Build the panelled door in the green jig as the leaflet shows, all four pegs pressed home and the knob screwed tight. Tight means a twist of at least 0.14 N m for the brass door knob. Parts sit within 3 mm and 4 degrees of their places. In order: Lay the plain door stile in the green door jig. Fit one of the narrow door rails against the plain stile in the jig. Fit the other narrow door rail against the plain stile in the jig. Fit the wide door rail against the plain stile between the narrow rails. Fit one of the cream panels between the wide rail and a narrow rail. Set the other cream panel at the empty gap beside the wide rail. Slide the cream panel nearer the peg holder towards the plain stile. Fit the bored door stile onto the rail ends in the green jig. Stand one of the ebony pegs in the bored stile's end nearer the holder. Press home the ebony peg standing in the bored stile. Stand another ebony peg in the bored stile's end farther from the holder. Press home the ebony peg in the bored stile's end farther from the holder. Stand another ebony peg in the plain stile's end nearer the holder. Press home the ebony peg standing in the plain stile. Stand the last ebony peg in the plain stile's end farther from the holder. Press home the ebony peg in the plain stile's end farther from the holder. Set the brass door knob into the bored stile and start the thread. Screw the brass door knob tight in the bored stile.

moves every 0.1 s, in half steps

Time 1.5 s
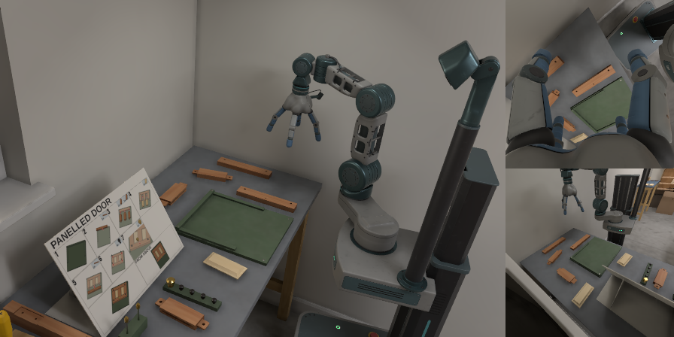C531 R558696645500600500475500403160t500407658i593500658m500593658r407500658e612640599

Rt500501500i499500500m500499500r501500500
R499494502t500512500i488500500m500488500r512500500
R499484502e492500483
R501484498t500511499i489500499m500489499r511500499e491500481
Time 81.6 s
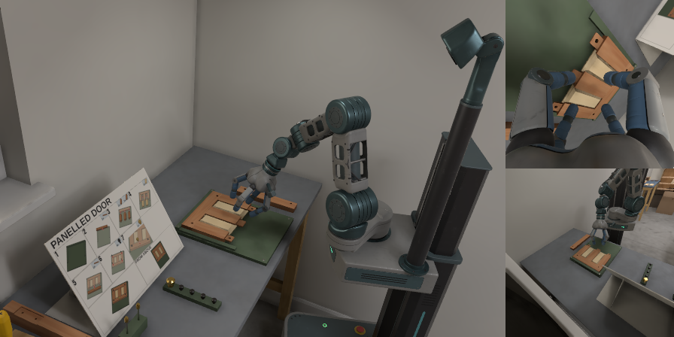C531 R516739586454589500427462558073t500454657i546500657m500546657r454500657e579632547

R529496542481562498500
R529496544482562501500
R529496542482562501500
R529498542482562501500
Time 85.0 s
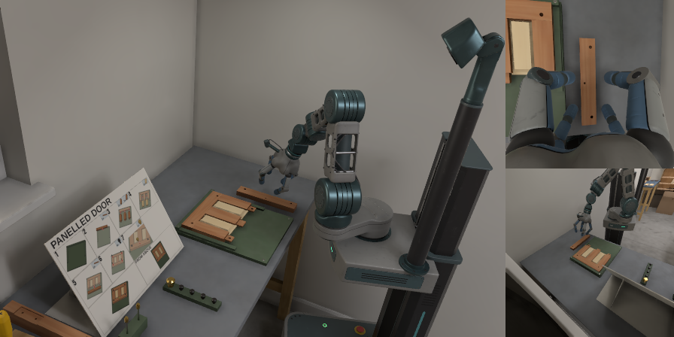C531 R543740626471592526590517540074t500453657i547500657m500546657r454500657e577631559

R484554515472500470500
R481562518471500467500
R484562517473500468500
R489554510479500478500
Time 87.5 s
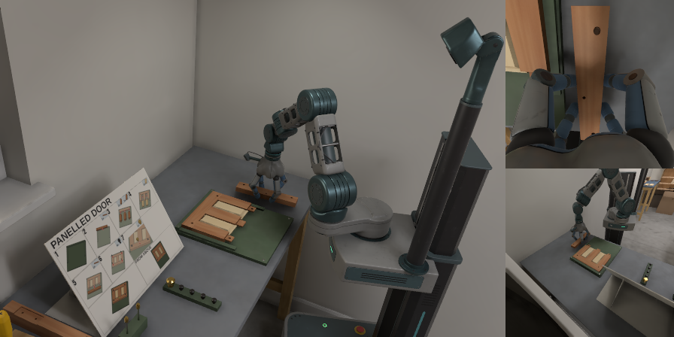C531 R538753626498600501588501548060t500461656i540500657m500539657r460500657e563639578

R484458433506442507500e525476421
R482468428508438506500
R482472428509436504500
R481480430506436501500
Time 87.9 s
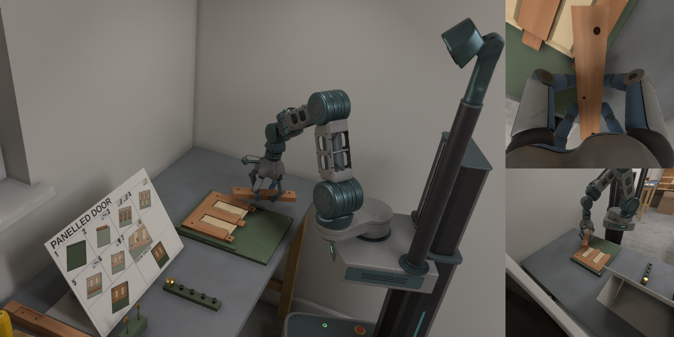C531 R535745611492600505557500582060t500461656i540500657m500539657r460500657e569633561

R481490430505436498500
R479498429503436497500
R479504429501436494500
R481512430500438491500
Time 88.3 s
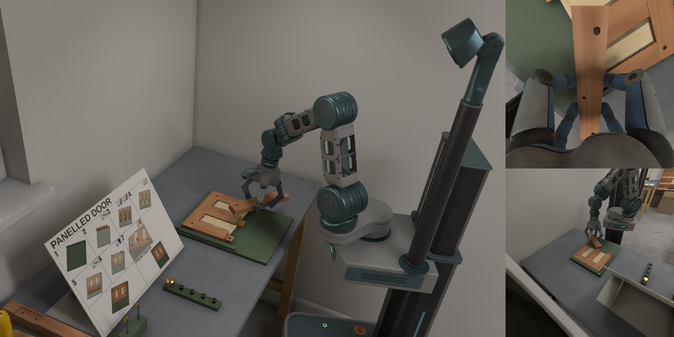C531 R530744596492600504513497599060t500461656i540500657m500539657r460500657e570632552

R480520432499438488500
R481526434496440489500
R482530442495448491500
R490530463498466495500
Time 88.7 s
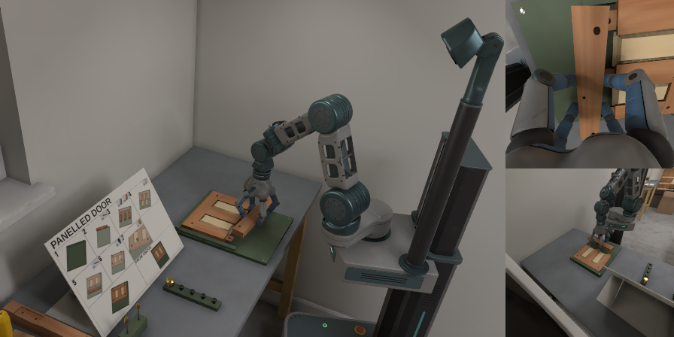C531 R526749582499600500469499595060t500461656i540500657m500539657r460500657e566633549

R496528480499484497500
R498516495
R500504500
hold
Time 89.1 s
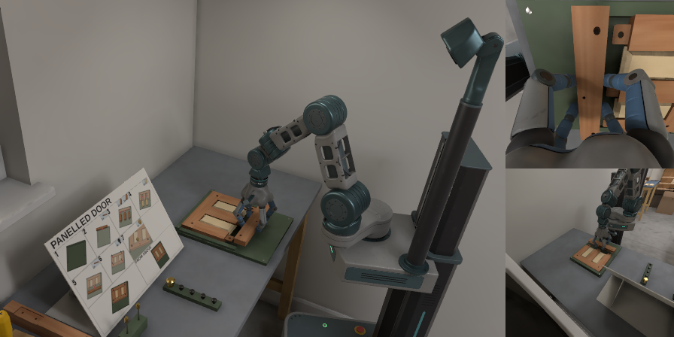C531 R526753579500600500462500593060t500461656i540500657m500539657r460500657e564634550

hold
hold
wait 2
R499510502497498501500
R499520502493498501500
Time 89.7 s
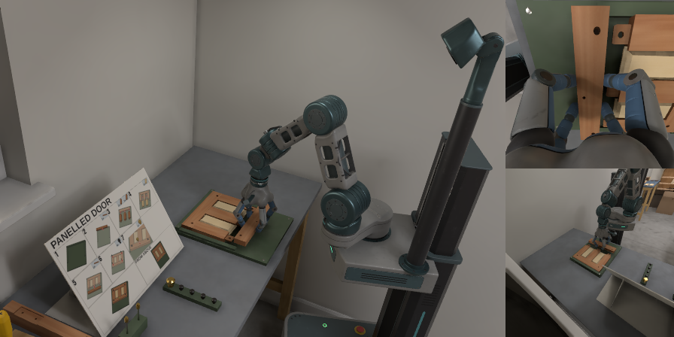C531 R526754580500600499462500593060t500461656i540500657m500539657r460500657e563635550

R500520504493500501500
R501512507
R503512503503500499500
R500514500506500496500t500505499i492500498m499491498r508500498
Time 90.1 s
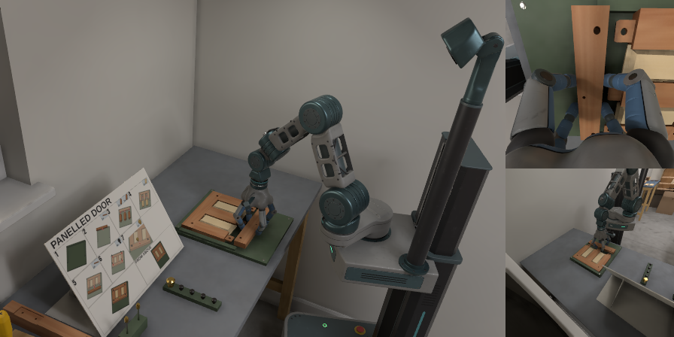C531 R526758580500600497462503592059t500461656i540500657m500539657r461500657e561636554

R498510499506500496500t500502499i497500499m500497499r503500499
R500504500503500499500t500499500i501500500m500501500r499500500
Rt500497500i504500500m500504500r497500500
Ri503500500
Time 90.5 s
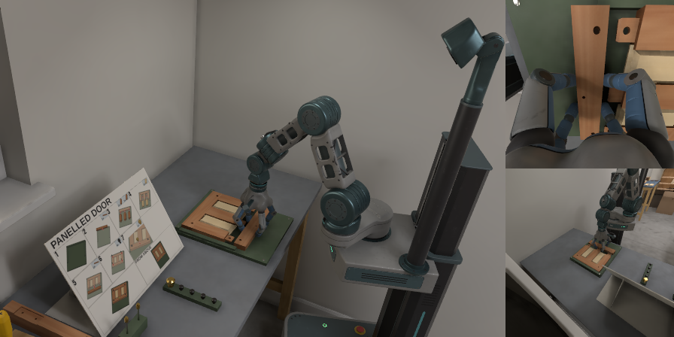C531 R526759580501600500462500593062t500459657i541500657m500540657r458500657e560637553

hold
hold
Ri503500501
Rm500503501
hold
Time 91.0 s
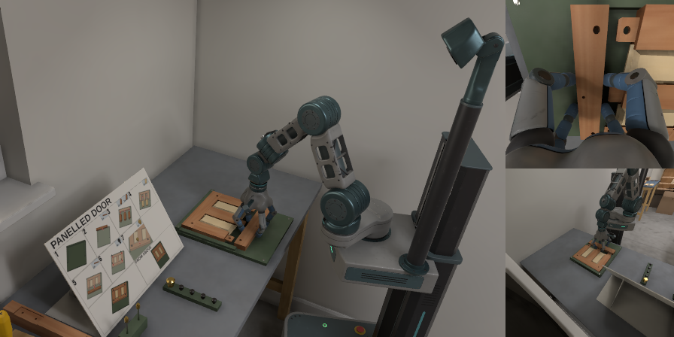C531 R526759580501600500462500593065t500457657i542500656m500541656r457500657e560637553

Ri503500501m500503501
R500502500500500500500i503500501m500503501
R501500498504500511500i504500501
R503496497508500521500m500503501
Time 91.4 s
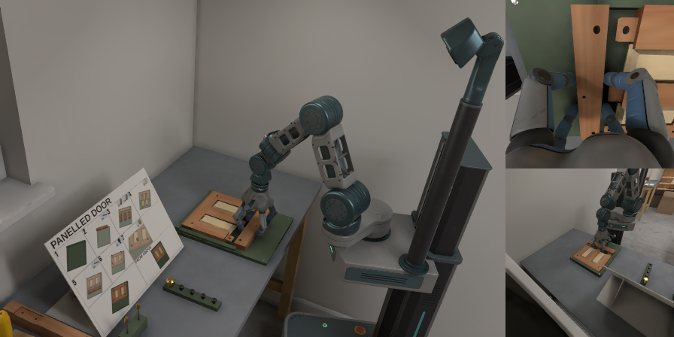C531 R526758580496600502462497593067t500457656i544500657m500544657r457500657e562636552

R507492494514500533500i501500500m500501500
R508490493517500541500i499500500m500499500e566486466
R508490493519500546500e567496469
R505490494517500545500e562502480
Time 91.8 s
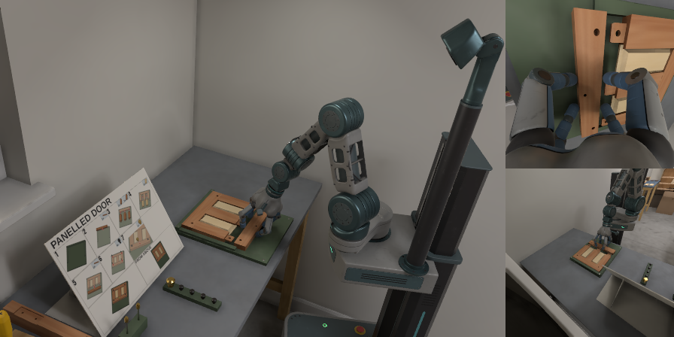C531 R527756579467593514467474591067t500458656i544500657m500544657r457500657e574633545

R496492498513500534500e540506494
R487496505510500522500e517508501
R479498508507500514500e502508505
R478498510503500508500e498508505
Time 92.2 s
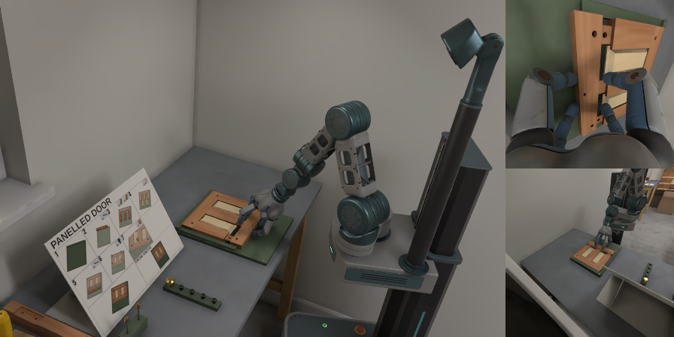C531 R524755581453586520471464589067t500457656i544500657m500543657r457500657e579635545

R478498510502500505500
R481500507
R489500504501500503500
hold
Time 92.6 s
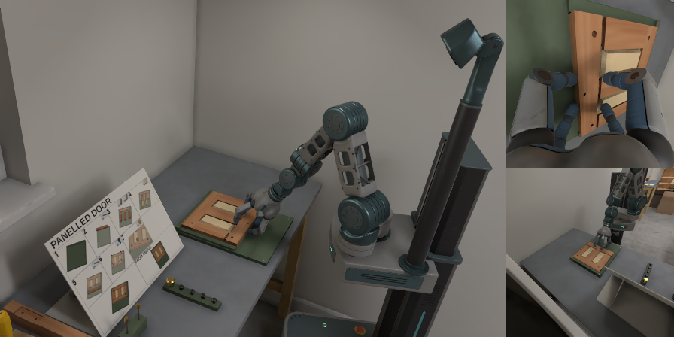C531 R520755582451585521472462588067t500457656i544500657m500543657r457500657e578636546

hold
Rm500501500
R497500501t500499501r499500501
R495500502t500498501i501500500
R491500505m500501500
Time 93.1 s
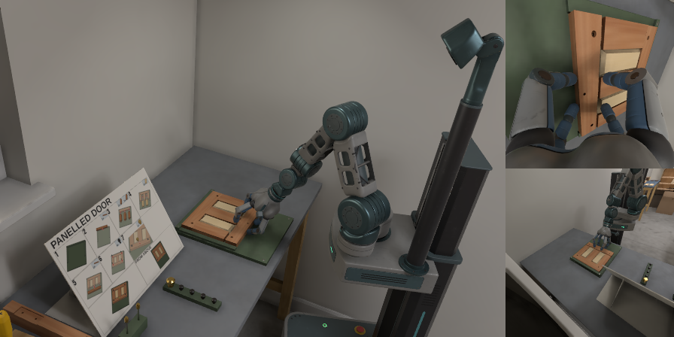C531 R520754582451585521472462588068t500457657i544500657m500544657r457500657e577636546

R489500506r499500500
R489502506r498500500
Rt500499500
hold
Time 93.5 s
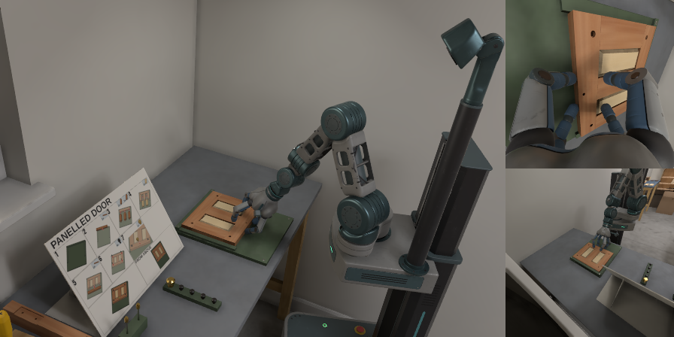C531 R518754583451585521472463589069t500456657i545500657m500544657r456500657e576636547

hold
R505494498
R510482492i494500500m500494500
R512460483497500501500i488500500m500488500
R504444471496500500500i488500500m500488500
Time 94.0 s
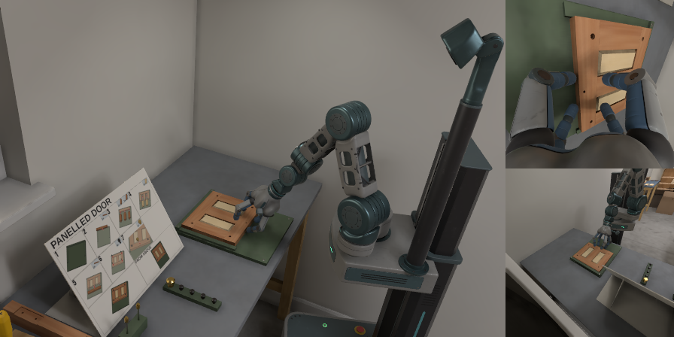C531 R520750581451585520472463589066t500455657i540500657m500540658r455500657e580634543

R492450439489498500500i488500500m500488500e549484445
R482466409482494501500i488500500m500488500
R480476394480494500500i488500500m500488500
R476482393478494499500t500504499i498500498m500497498r505500499
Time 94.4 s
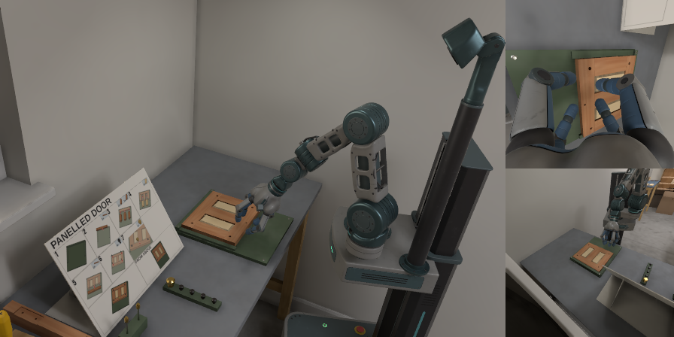C531 R517742564451586510470473591051t500455657i526500658m500525658r455500657e588631532

R475484390478494499500t500504500i496500500m500496500r504500500
R477486391480494500500t500511500i497500500m500497500r511500500
R478490393481494498500t500511501i497500501r511500501
R479492396484496497500t500511500i497500500r511500500
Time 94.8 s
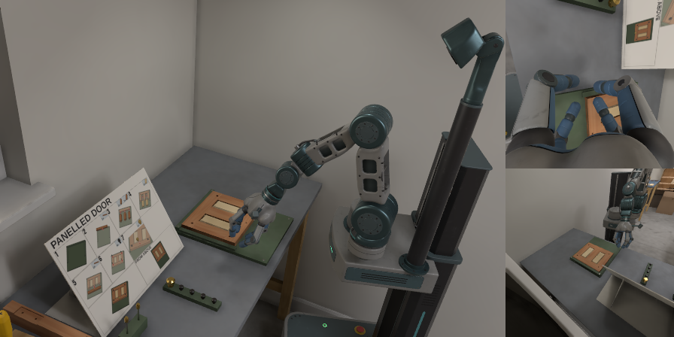C531 R512739540451587495466487593037t500465657i522500657m500521657r464500657e590630527

R478494398486496498500t500512500r512500500
R479496401486496498500t500511500i499500500r512500500
R478498402486496496500t500502499i496500499m500496499r503500499
R479500405486496496500t500503498i492500497m500492497r507500497
